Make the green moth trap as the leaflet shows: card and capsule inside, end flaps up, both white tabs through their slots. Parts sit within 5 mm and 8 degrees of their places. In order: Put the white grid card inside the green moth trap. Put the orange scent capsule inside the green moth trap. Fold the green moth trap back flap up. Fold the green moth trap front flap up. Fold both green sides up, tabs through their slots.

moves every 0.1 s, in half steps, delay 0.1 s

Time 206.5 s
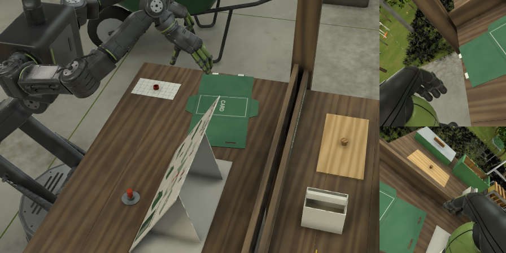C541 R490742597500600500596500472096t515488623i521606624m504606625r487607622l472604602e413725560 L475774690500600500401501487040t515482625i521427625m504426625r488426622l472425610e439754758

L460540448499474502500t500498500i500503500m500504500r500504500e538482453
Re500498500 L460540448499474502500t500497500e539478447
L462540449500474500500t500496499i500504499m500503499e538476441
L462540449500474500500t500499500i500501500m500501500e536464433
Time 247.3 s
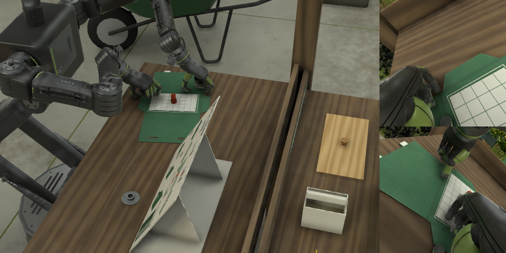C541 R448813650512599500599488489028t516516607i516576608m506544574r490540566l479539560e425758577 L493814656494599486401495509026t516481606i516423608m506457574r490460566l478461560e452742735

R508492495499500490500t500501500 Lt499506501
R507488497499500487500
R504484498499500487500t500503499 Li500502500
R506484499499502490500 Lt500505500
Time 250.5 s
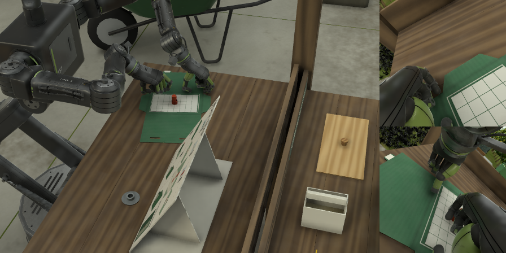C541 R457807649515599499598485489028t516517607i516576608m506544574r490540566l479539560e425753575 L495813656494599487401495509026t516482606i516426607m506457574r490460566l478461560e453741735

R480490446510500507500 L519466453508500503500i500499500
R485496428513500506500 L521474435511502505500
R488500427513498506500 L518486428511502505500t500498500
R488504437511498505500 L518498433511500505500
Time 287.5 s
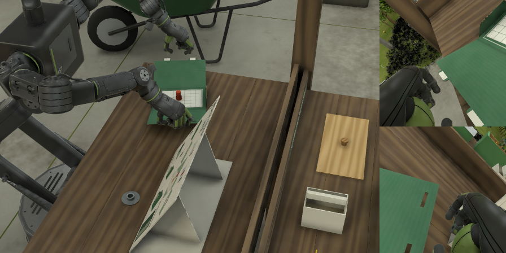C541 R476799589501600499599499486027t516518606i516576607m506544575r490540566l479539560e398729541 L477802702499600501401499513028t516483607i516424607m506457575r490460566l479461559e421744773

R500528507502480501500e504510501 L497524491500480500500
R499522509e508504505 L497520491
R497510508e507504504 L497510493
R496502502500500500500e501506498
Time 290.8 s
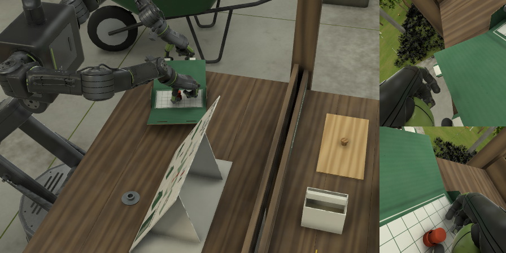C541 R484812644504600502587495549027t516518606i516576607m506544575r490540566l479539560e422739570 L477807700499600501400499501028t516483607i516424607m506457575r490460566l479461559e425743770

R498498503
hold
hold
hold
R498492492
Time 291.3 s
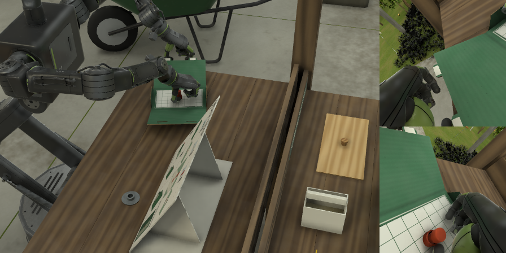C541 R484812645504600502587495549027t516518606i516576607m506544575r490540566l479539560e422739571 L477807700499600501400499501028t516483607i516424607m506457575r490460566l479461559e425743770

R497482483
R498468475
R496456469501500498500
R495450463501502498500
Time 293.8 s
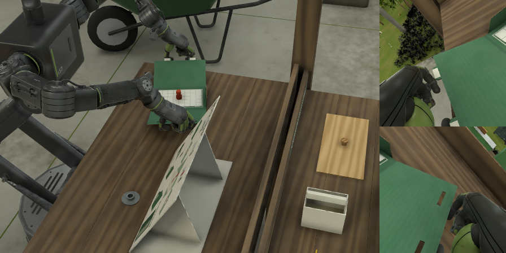C541 R476804593500600500600500498027t516518606i516577607m506544575r490540566l479539560e400730543 L478806697500600500400500500028t516483607i516424607m506457575r490460566l479461559e427742768

R498456532504500501500 L496458469496500499500e513476487
R497452541510500499500t500499500 L497454457490500501500e516472482
R498456551516498501500 L498456444481502500500e515480484
R500462559521498501500i500499500 L498462434474502500500e515488484
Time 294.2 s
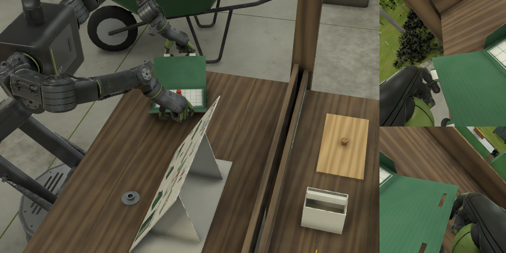C541 R477795600501600506600499497028t516518606i516577607m506544575r490540566l479539560e400726545 L478797690500600493400500500028t515483607i516423607m506457575r490460566l479461559e430737765

R500466567524498499500 L495472423470500502500e523488476
R498472568527500499500 L494480417466500501500e525496476
R497482567526500500500 L495494423466502501500e522504481
R499490564526498500500 L496504433468502501500i500501501
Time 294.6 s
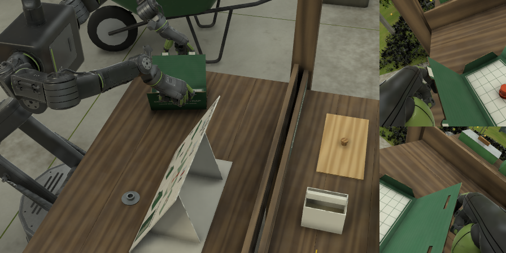C541 R477788615501597524600499498028t516517606i516577607m506544575r490540566l479539560e403727547 L477792672500595470400500500028t516483607i516423607m506457575r490460566l479461559e435736760

R500494555524498499500 L496510440469500499500
R498498544520500499500 L497512446471500500500
R496502536516500501500 L496514452476500501500
R497502527512500500500t501500500 L496514459478500500500i500500499
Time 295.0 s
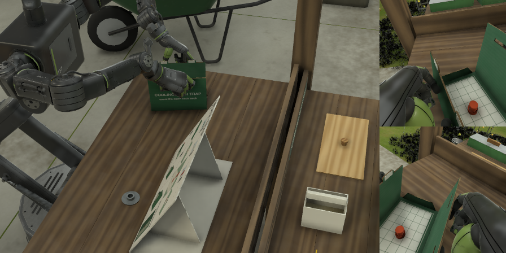C541 R477788627501592540600500498027t516517606i516576607m506544575r490540566l479539560e406731549 L478794659500587450400500500027t516483607i516424608m506457575r490460566l479461559e439741757

R500502519510500499500 L497514467483500501500
R498500513 L498512477488500500500
L499506487494500498500
Li500499500
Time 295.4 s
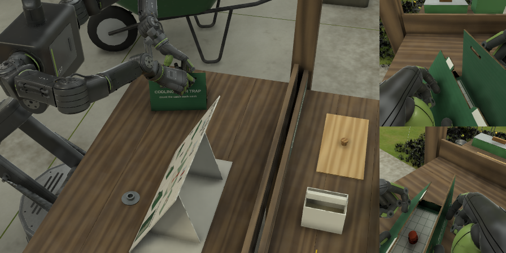C541 R477788632501589545600500498027t516517606i516576607m506544575r490540566l479539560e407732549 L477797652500580440400500500028t516483607i516424607m506457575r490460566l479461559e441745755

hold
hold
R499502509506500499500 L497496501
R499504521510500499500e507506507 L496496502
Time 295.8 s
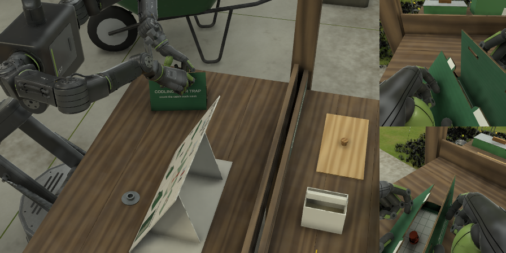C541 R477788632501589546600500498027t516517606i516576607m506544575r490540566l479539560e407733549 L477797652500580440400500500028t516483607i516423607m506457575r490460566l479461559e441745755

R498506525510500499500 Lt500500499e499492502
R497506522510500499500 L499498502
R497506519510500499500 Lt501500499
R497506515507502500500 Li500501501
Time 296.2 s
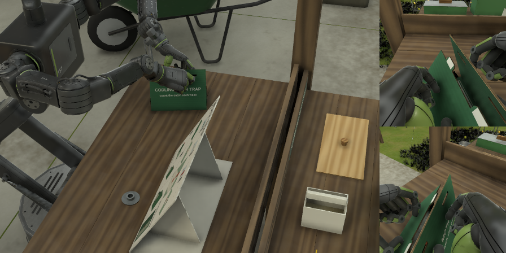C541 R477790638501585553600500498027t516517606i516576607m506544575r490540566l479539560e409735551 L477797653500580440400500500027t516482606i516423607m506457575r490460566l479461559e441744755

R498504513506500499500 Lt500501500
R498504511504500501500
R497502508504500501500 L498498499502500501500
R498502506i500501500 L497496501
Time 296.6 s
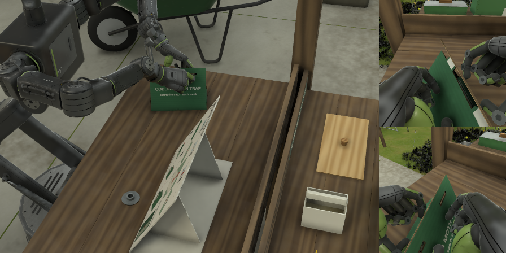C541 R477791640501583556600500498027t516517606i516576607m506544575r490540566l479539560e410737551 L478797653500580441400500500027t516483606i516424608m506457575r490460566l479461559e441744755

R498502506503500499500 L497496501i500499500
R497502505503500499500i500501501 L497496501501500498500
R498502503503500499500
R498502503
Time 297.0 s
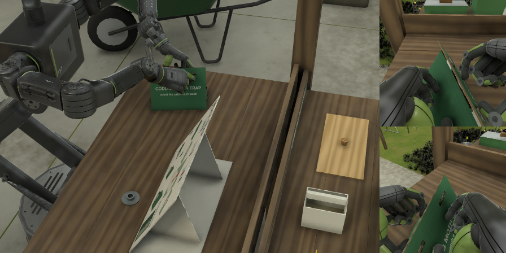C541 R478791641502582558600500498027t516517606i516576607m506544575r490540566l479539560e411739551 L477797653500581441400500500028t516483606i516423608m506457575r490460566l479461559e441743755

L498498499
hold
hold
R497500501 L498516513
L499534523
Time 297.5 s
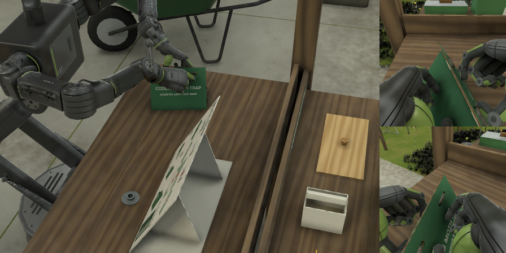C541 R477792641502582558600500498027t516517606i516576608m506544575r490540566l479539560e411739551 L477798654500581441400500500028t516483606i516423608m506457575r490460566l479461559e440744756

L499540523502500501500
R497500505 L499536516
R497502508 L497524505
R497506512 L495512492
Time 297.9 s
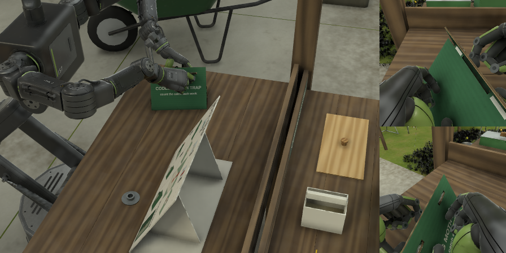C541 R477792642502582558600500498028t516517606i516577608m506544575r490540566l479539560e411739552 L478805659500581442400500500027t516483606i516424607m506457575r490460566l479461559e438748759

R497506515 L496508488
R498508518 L497510483
hold
Li500500502
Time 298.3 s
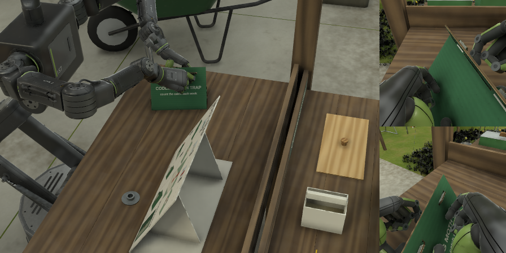C541 R478792642502582558600500497027t516518606i516577607m506544575r490540566l479539560e411740552 L478805659501581441400500499027t515482606i516423607m506457575r490460566l479461559e438748759

hold
Ri500500502 L497510486t501501501
R497502508 L497506491
R497498498 L497502498
R498492489t501499501 L497498508500502500500
R495486475t499495504i499506507 L495486518t500506504i498494507
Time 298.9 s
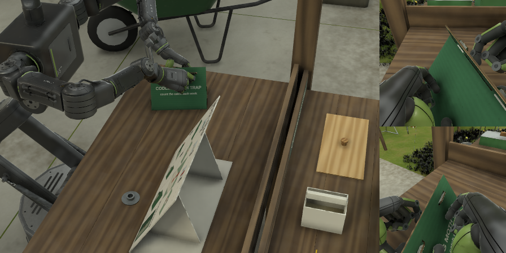C541 R477792642501581558600500498028t516517606i516577608m506544575r490540566l479539560e411739551 L478805659500581441400500500027t516483607i516424608m506457575r490460566l479461559e437749760

R483472453493500500500t499491512i499514516 L485458533510500499500t500509511i499485516e473472527
R472460434484500499500t499483516i499521515 L477432547518500498500t499517516i499479515e462460533
R468454424479500499500t498482513 L471424552520502499500t498517513i501485509e455466533
R468456424480500501500t502487506 L469424554522502500500t500513506i501493502
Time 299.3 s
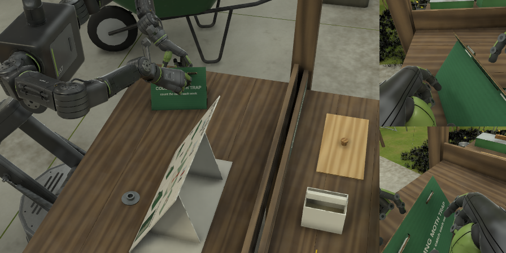C541 R474786630502586551600499498051t516504621i514597625m506544575r490540566l479539560e402732544 L475796668500585448400501500051t516496621i514404624m506457575r490460566l479461559e429742767

R470456425480498501500t501494501 L471424555522502500500t501505502
R470458425480498501500t500498500e446464472 L473424556522502500500t500502500
R470458425480500501500 L473424556522500500500
R470460433480500501500 L472430551521500501500
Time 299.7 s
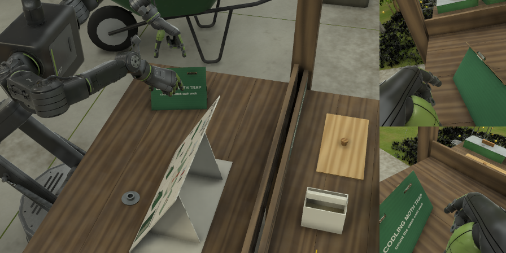C541 R467777614501592538600499498062t516495624i515599625m506544575r490540566l479539560e390724538 L469780681500592462400501501061t516505625i515400625m506457575r490460566l479461559e420740773

R480476458487500501500 L480456530513502502500
R493490486 L493482510
hold
hold
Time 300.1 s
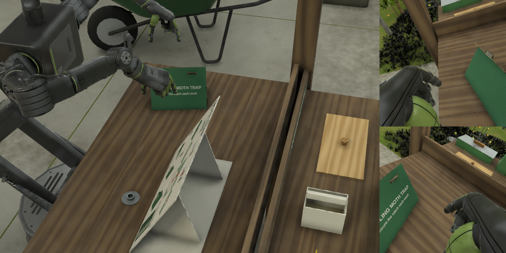C541 R464773606501595531600500498062t515494624i515599625m506544575r490540566l479539560e386723536 L466773686499595469400500502062t515506624i515400625m506457575r490460566l479461559e418739774

hold
hold
hold
hold
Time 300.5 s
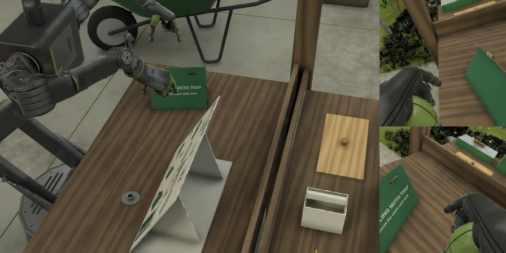C541 R464773606500595531600500498062t515494624i515599625m506544575r490540566l479539560e386723536 L466773686499595469400500502062t515506624i515400625m506457575r490460566l479461559e418739774

hold
hold
hold
hold
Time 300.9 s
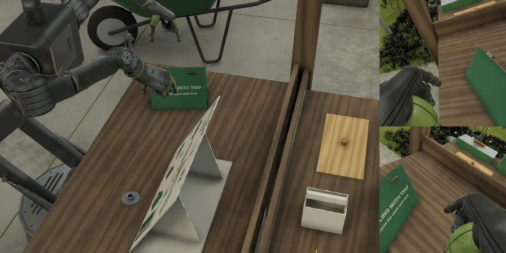C541 R464773606500595531600500498062t515494624i515599625m506544575r490540566l479539560e386723536 L466773686499595469400500502062t515506624i515400625m506457575r490460566l479461559e418739774

hold
hold
hold
hold
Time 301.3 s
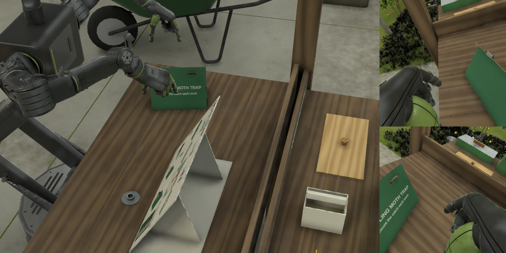C541 R464773606500595531600500498062t515494624i515599625m506544575r490540566l479539560e386723536 L466773686499595469400500502062t515506624i515400625m506457575r490460566l479461559e418739774

done
